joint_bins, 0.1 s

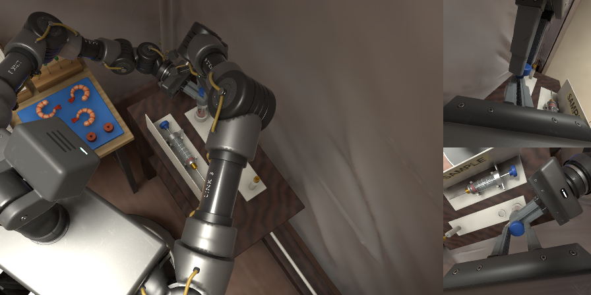R joints 107 -16 -133 65 -51 34 -157, 581 31 190, 0 0 -100, 46 89 0, 30. L joints 67 27 -113 69 22 44 -107, 581 31 145, 1 -99 -10, -100 -1 0, 5. Torso joints 743. Base. Camera 70 -240 1248, 35 12 -93, 55 -83 10

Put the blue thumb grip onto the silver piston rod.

127 128 129 128 127 127 131 0 128 128 128 128 128 128 128 0 128 128 128 128
